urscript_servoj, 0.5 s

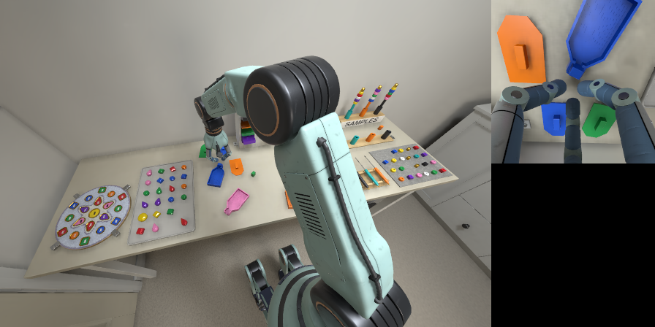R joints -12 29 86 -3 54 -41, 524 119 55, 0 1 -100, 59 81 1, 15, tips 0 -18 146, 12 7 146, -13 7 146. Torso joints 170. Base. Camera 49 183 612, 57 -22 -79, -37 -93 0
servoj([-0.2170, 0.5123, 1.4932, -0.0439, 0.9438, -0.7071])
rq_move(227)
set_thumb([0.000, -0.018, 0.146])
set_index([0.012, 0.007, 0.146])
set_middle([-0.013, 0.007, 0.146])
set_torso([0.170])
set_base([0.000, 0.000, 0.0000])

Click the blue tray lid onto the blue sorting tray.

servoj([-0.1781, 0.5801, 1.3424, -0.0330, 1.0266, -0.0915])
rq_move(173)
set_thumb([0.000, -0.031, 0.147])
set_index([0.026, 0.016, 0.147])
set_middle([-0.027, 0.016, 0.147])
